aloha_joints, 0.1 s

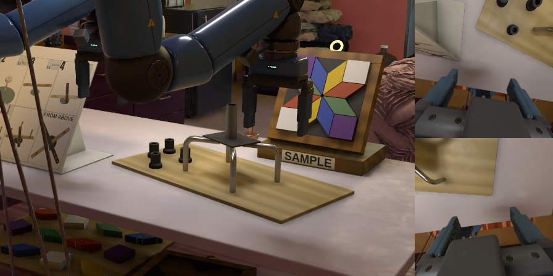R joints 17 3 111 0 -114 -17, 426 -324 181, 0 0 -100, 0 -100 0, 94. L joints -19 8 105 0 -113 19, 454 88 182, 0 0 -100, 0 -100 0, 94. Torso joints 802. Base. Camera -677 -818 478, 84 48 -26, 50 -86 2
[-0.324, 0.133, 1.836, 0.000, -1.969, 0.325, 1.00, 0.298, 0.047, 1.941, 0.000, -1.988, -0.299, 1.00, 0.802, 0.000, 0.000, 0.000]

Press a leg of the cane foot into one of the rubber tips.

[-0.319, 0.125, 1.849, 0.003, -1.970, 0.321, 1.00, 0.293, 0.040, 1.955, -0.002, -1.992, -0.294, 1.00, 0.802, 0.007, -0.010, 0.000]
